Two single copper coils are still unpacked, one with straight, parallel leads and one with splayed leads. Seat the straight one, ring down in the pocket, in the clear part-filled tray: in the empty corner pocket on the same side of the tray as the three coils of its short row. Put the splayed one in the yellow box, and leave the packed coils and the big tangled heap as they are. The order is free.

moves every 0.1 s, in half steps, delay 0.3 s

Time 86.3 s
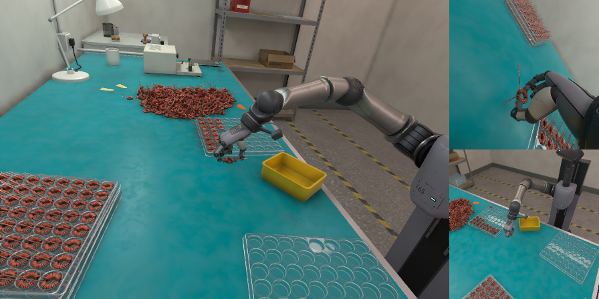C530 R518600410500600500402500480013t514521591i515556591m505538554r492536548e607550453

R627492502500540500500
R627500502501540499500e577434509
R627508502501538499500
R623516500501538499500
R612522501501534499500
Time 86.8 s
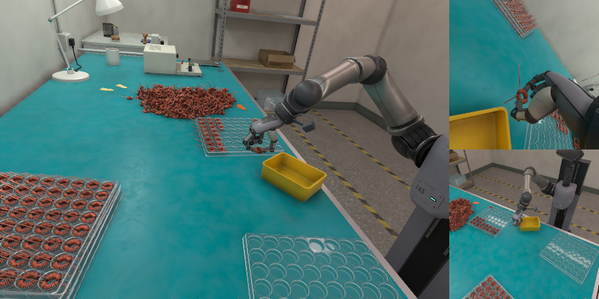C530 R537593410499600500400499503013t514521591i515556591m505538554r492536548e619536457

R591526500500528500500
R562524501500520500500
R535516500e511492497
hold
R507502498500502497500
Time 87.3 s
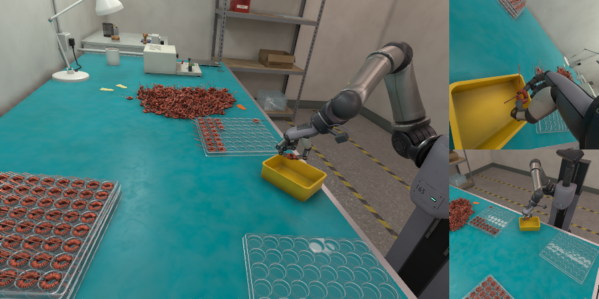C530 R562597410499600500404499528013t514521591i515556591m505538554r492536548e634525455

hold
hold
hold
R499522499
R499546499
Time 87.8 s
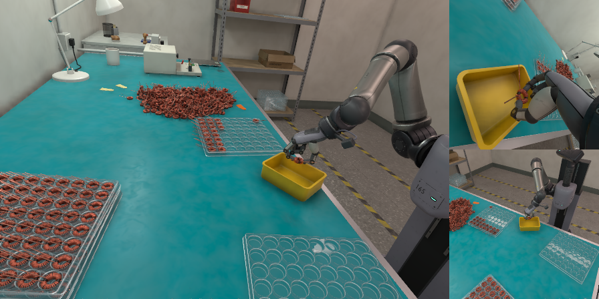C530 R565598411500600500405500532013t514521591i515556591m505538554r492536548e634525456

R499568499
R500574497
R501564499
R501546499t500502499i500496499
R501526499t500501500i500499500e487506493
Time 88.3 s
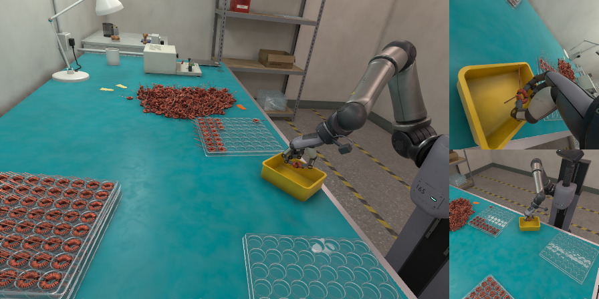C530 R565604411501600500405501532013t514521591i515556591m505538554r492536548e632526454

Rt500499500i500501500e493506499
Rt499498500i500502500
Rt499496500i500503500
Rt499495500i499505500
Rt499494500i499508500m500499504r500499503
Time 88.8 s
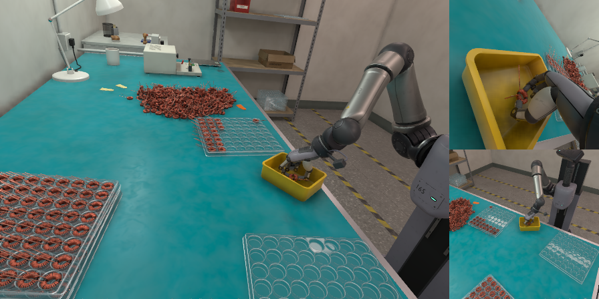C530 R565613410501600500405501532014t514521591i515557592m505538554r492536548e628527450

Rm500500505r500499505
Rm500500505
Rm500500504r500499504
Rm500499503
hold
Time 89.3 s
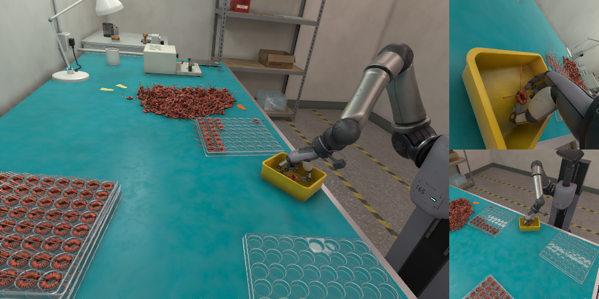C530 R564613410501600500405501532026t513513591i514565592m505537558r492534552e628527451

Rm500500501r500500501
Rm500500501
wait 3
R500500500
hold
hold
R500482500
R500462500
R500430497
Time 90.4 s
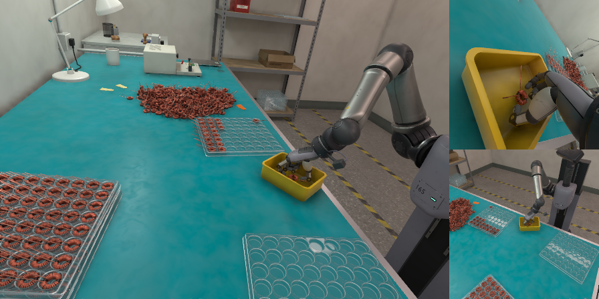C530 R564613411501600500405501532026t513513591i513566592m505536562r492534555e628527451

R500408497e528488529
R491388495e528490529
R480378495t500496500i499504500e519492523
R469376493t500491506i499512509e509496511
R462384491t500488512i499518513
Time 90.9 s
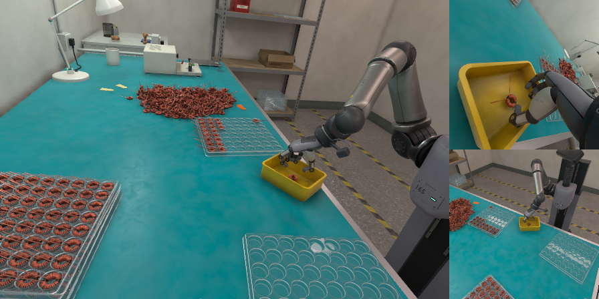C530 R564603410500600500405500532026t513513591i513566592m505536562r492534555e632526453

R463402490t499483511i500518509
R470424491t501486506
R481450494t501491501
R490474496t500496500
hold
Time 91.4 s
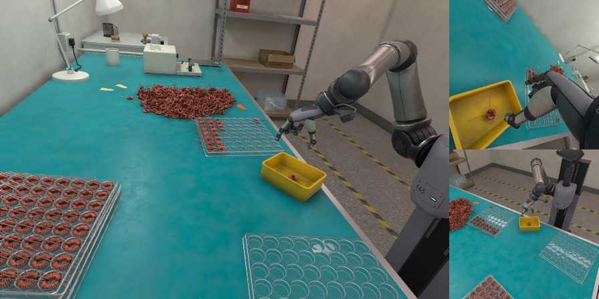C530 R558580409501600500405501532054t512496603i512588604m505536562r492534555e633525455

hold
hold
hold
hold
hold
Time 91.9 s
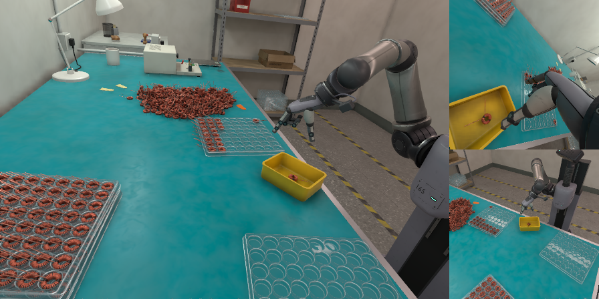C530 R556576409501600500405501532061t513489603i512589604m505536562r492534555e633525454

hold
hold
hold
hold
hold
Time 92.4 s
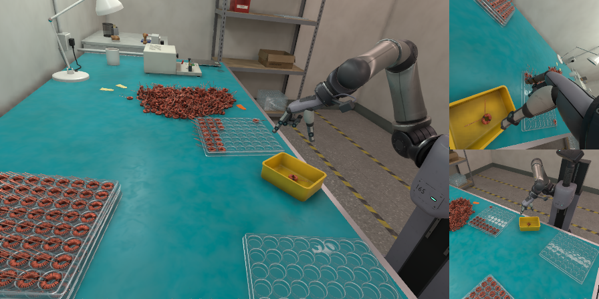C530 R556576409501600500405501532061t513490603i512589604m505536562r492534555e633525454

done
